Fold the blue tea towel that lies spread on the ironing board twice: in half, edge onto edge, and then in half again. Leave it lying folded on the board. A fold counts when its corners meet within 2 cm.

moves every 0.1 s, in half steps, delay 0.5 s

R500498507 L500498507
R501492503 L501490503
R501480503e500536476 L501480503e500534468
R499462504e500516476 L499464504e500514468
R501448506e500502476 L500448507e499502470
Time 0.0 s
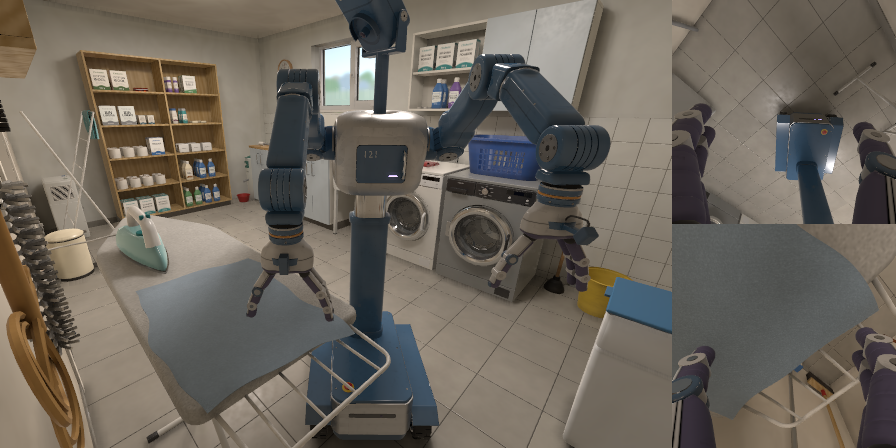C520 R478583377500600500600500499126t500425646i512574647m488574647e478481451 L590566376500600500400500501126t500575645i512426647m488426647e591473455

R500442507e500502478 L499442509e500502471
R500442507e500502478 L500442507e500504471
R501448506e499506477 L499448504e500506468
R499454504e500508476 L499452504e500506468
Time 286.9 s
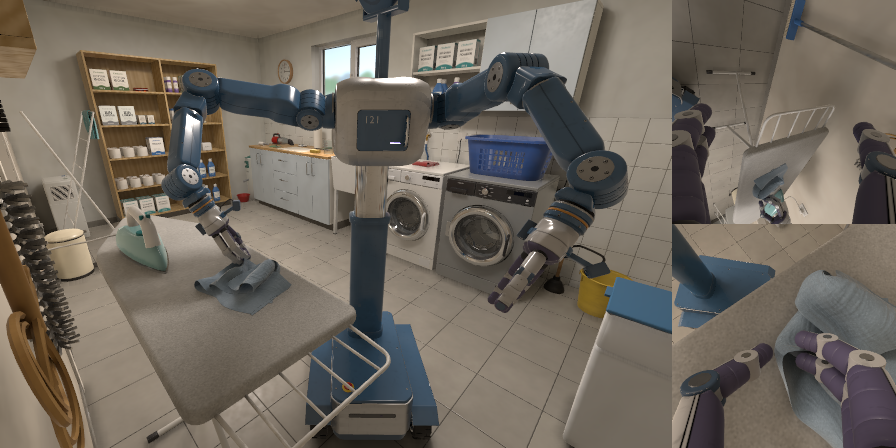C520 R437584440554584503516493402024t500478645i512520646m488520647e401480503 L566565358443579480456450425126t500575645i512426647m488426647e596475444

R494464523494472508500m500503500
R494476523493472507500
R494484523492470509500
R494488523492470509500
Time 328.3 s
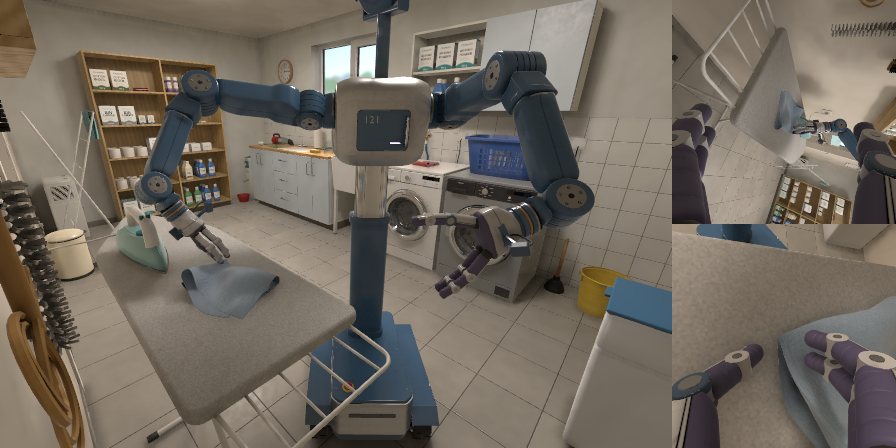C520 R417586445553584513564470429038t500472645i512527646m488527647e402480500 L543555378409540496460408499126t500576646i512426647m488426647e595474444

R512450493494502501500
R512452493494502501500
R512452493493502503500
R513452492493502503500
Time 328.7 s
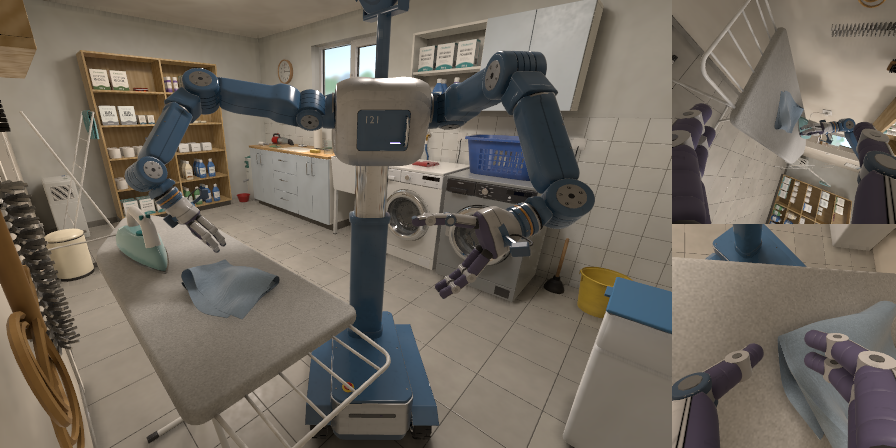C520 R416576444550585516565475428038t500472645i512527646m488527647e401480505 L543555378409540496460408499126t500576646i512426647m488426647e595474444

R513454495494502501500
R508468506496502499500
hold
hold
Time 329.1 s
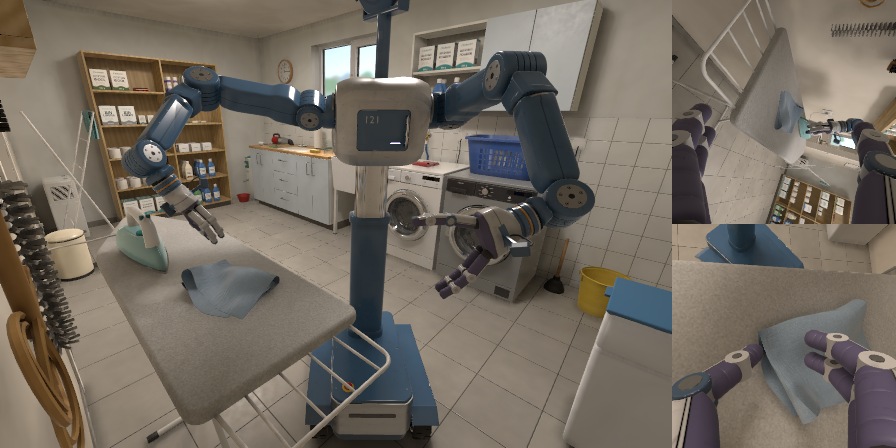C520 R419568438549586512565473429038t500472645i512527646m488527647e401477506 L543555378409540496460408499126t500576646i512426647m488426647e595474444

hold
hold
Rt500488500i500511500m500511500
Rt500478501i500517502m500517502
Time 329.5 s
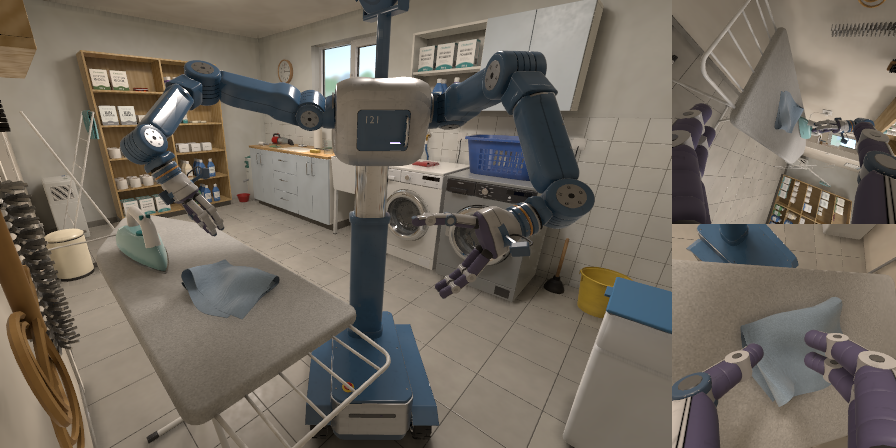C520 R421562433548587508565471430038t500472645i512527646m488527647e402474506 L543555378409540496460408499126t500576646i512426647m488426647e595474444

Rt500484501i500517501m500517501
Rt500489501i500518500m500518500
Rt500493501i500518499m500518499
Rt500493501i500518498m500518498
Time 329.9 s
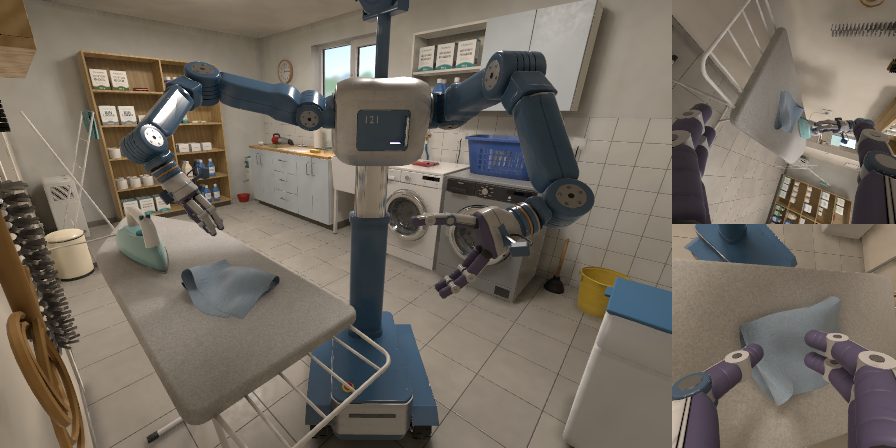C520 R421562433548587508565471430038t500472645i512527646m488527647e402475506 L543555378409540496460408499126t500576646i512426647m488426647e595474444

Rt500493501i500517497m500517497
Rt500494500i500514497m500514497
Rt500494500i500511498m500511498
Rt500494500i500508499m500508499
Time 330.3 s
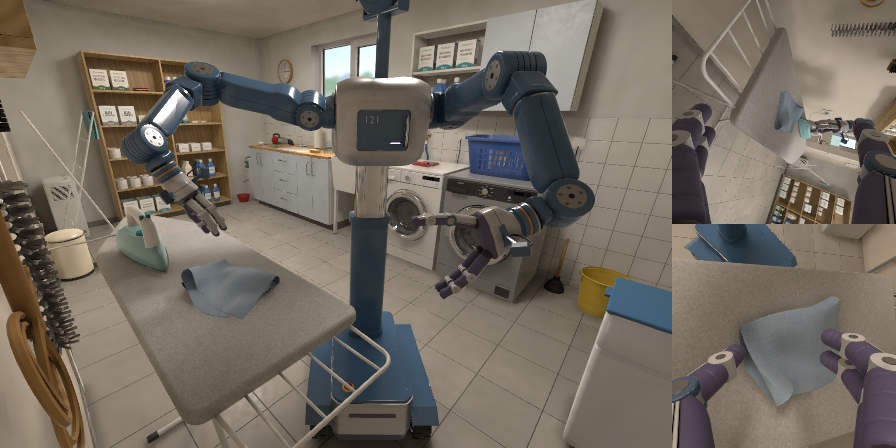C520 R421562433548587508565471430077t500453647i512547648m488547648e402475506 L543555378409540496460408499126t500576646i512426647m488426647e595474444

Rt500495500i500506499m500507499
Rt500495500i500506499m500506499
R502492516502502501500t500494500i500506499m500506499
R515496489501504506500t500493499i500506498m500506498
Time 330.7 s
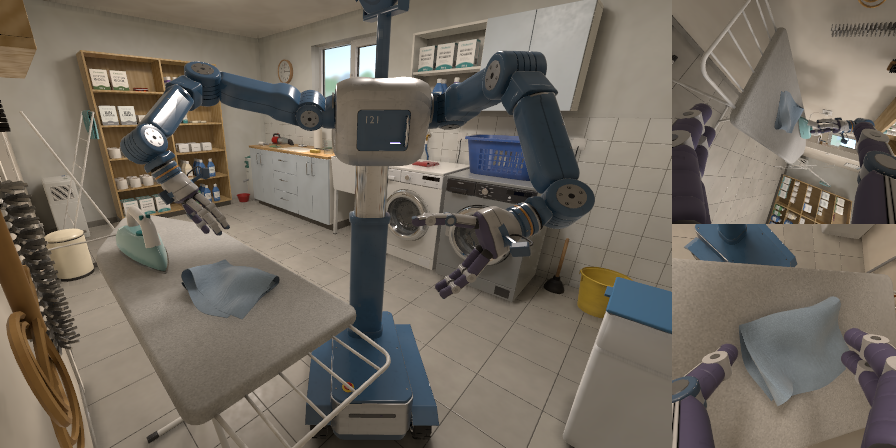C520 R421562433548587508565471430104t500445648i512567645m488567645e402475506 L543555378409540496460408499126t500576646i512426647m488426647e595474444

R532502457499504512500t500492499i500506498m500506498
R543508437500504514500t500491498i500506498m500506498
R547510431500502514500t500491498m500505498 L503498502500500500500
R547510431500504514500t500491497i500505498m500505498
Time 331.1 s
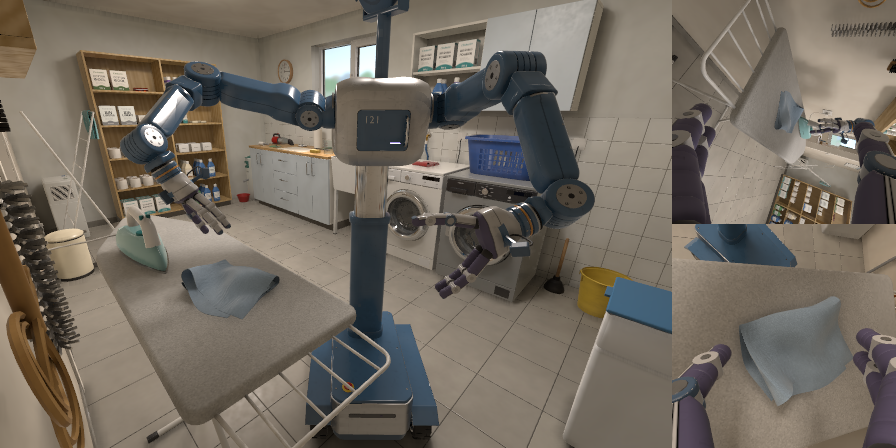C520 R421562433548587508565471430119t500439647i512575644m488575644e402474505 L543555378409540496460408499126t500576646i512426647m488426647e595474444

R546510432497504515500t500492497i500505498m500505498
R545508431497504515500m500505498
R546510429498504513500i500504498
R546516432499504512500i500502499 L501498506
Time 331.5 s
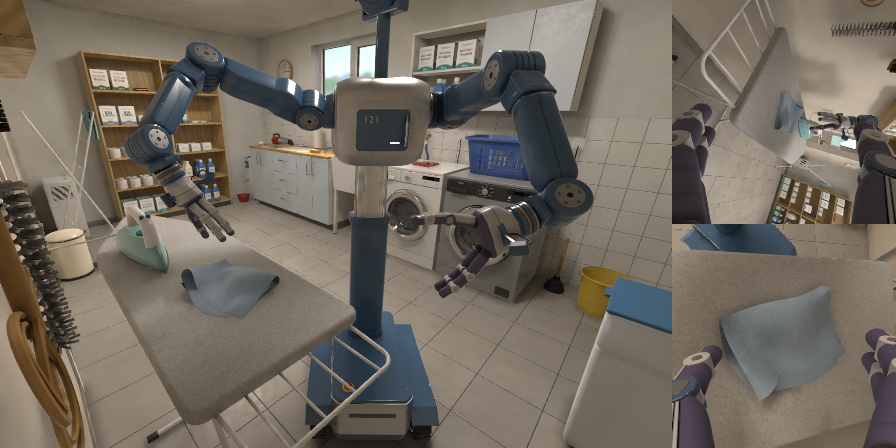C520 R427564422541591507566476428126t500429646i512582642m488583642e415461484 L543555378409540496460409499126t500576646i512426647m488426647e595474444

R546526432501502513500
R546536439501502513500
R544546446501502513500
R544552453502502511500
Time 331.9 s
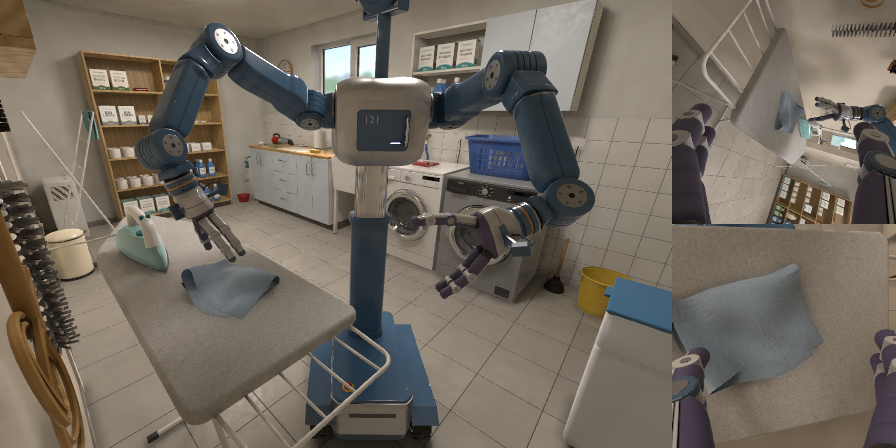C520 R436567406532595507567483427126t500420643i512588639m488589639e432459466 L543555378409541496459409499126t500576646i512426647m488426647e595474444

R545556466503502509500
R535558485504500508500
R520554499504500505500
R508542510
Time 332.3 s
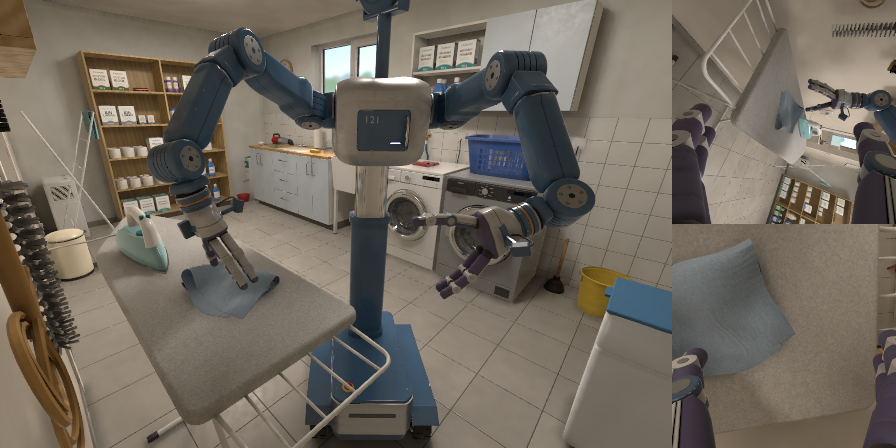C520 R446574391523597508567490426126t500419643i512589639m488589639e448467453 L543555378409541496459409499126t500576646i512426647m488426647e595474444

R504534519503502499500
R502520526
hold
hold
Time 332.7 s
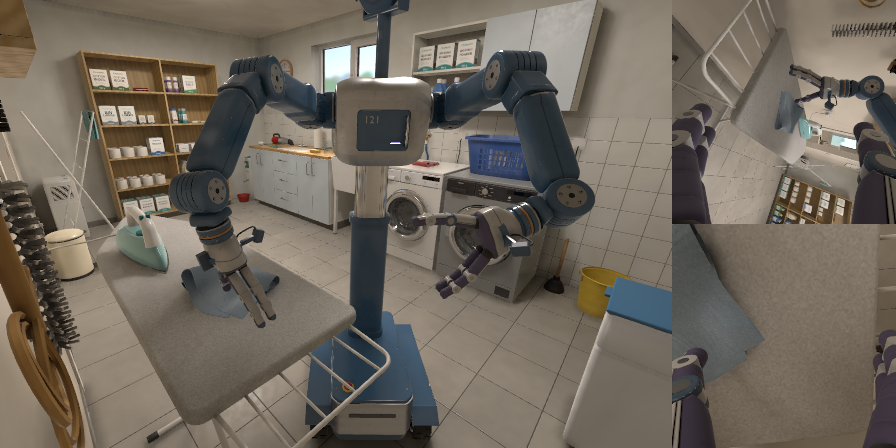C520 R454586383517598511568497426126t500419643i512589639m488589639e458481446 L543555378409541496459409499126t500576646i512426647m488426647e595474444

hold
hold
R505510532
hold
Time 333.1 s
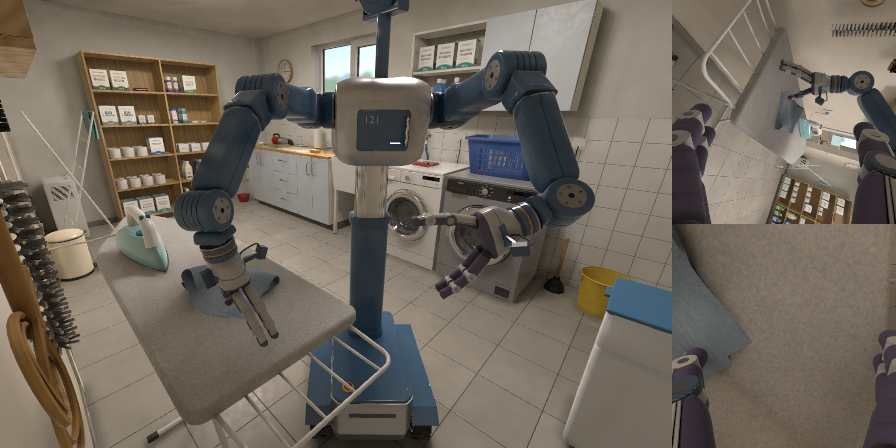C520 R454590381516598510567496426126t500419643i512589639m488589639e458485445 L543555378409541496459409499126t500576646i512426647m488426647e595474444

hold
hold
R499514533508500498500
R495516533
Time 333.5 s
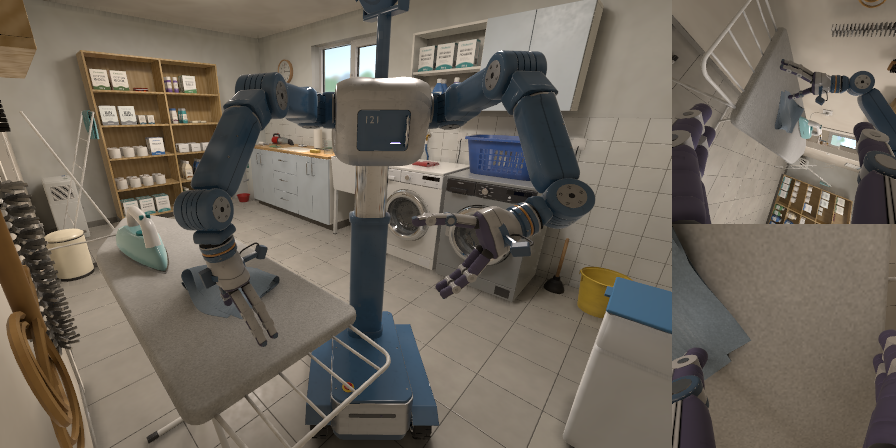C520 R453590381516598510567496426126t500419643i512589639m488589639e458484445 L543555378409541496459409499126t500576646i512426647m488426647e595474444

R494518534508500498500
R495516535
R497518539
R499518540
R502520543
